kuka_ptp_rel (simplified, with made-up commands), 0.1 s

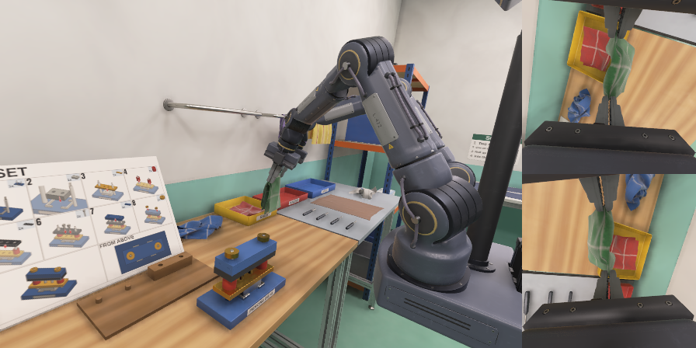R joints -18 41 0 79 -20 47 -82, 600 -57 198, 31 16 -94, 89 30 35, 3. L joints -25 38 -2 88 -36 47 -30, 565 55 198, 36 0 -93, -89 -29 -35, 2. Torso joints 513. Base. Camera 45 832 406, 58 -79 -20, -79 -60 9

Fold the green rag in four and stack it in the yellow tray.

R: PTP_REL {A1 -1.01, A2 -0.18, A3 -1.83, A4 0.85, A5 -0.80, A6 -2.61, A7 3.88}
R: GRIP(1.5)
L: PTP_REL {A1 1.16, A2 0.81, A3 0.69, A4 -1.12, A5 -1.00, A6 -1.79, A7 -3.40}
L: GRIP(0.8)
